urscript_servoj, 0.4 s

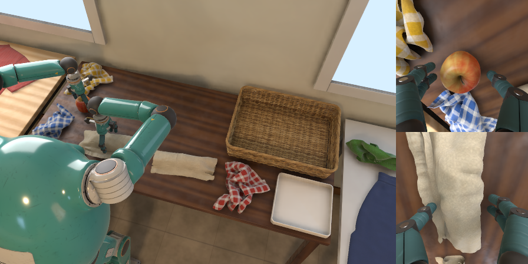R joints 85 28 -83 98 75 -79 84, 387 14 793, 0 0 -100, 100 9 0, 97, tips 0 -58 145, 12 57 147, -12 56 146. L joints 78 51 -73 79 -98 77 -78, 540 214 807, 0 0 -100, -54 -84 0, 96, tips 0 56 146, 12 -57 147, -12 -56 147. Torso joints 466. Base. Camera -326 -588 2050, 56 15 -81, 28 -96 2
servoj([1.4891, 0.4934, -1.4565, 1.7142, 1.3049, -1.3718, 1.4598]) # right
rq_move(58) # right
set_thumb([0.000, -0.058, 0.145]) # right
set_index([0.012, 0.057, 0.147]) # right
set_middle([-0.012, 0.056, 0.146]) # right
servoj([1.3614, 0.8832, -1.2700, 1.3818, -1.7121, 1.3500, -1.3563]) # left
rq_move(61) # left
set_thumb([0.000, 0.056, 0.146]) # left
set_index([0.012, -0.057, 0.147]) # left
set_middle([-0.012, -0.056, 0.147]) # left
set_torso([0.466])
set_base([0.000, 0.000, 0.0000])

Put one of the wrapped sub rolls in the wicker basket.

servoj([1.4784, 0.4886, -1.4637, 1.7076, 1.2912, -1.3634, 1.4595]) # right
rq_move(57) # right
set_middle([-0.012, 0.057, 0.146]) # right
servoj([1.3507, 0.8769, -1.2742, 1.3759, -1.7211, 1.3372, -1.3570]) # left
rq_move(52) # left
set_thumb([0.000, 0.059, 0.146]) # left
set_index([0.012, -0.058, 0.146]) # left
set_middle([-0.012, -0.058, 0.147]) # left
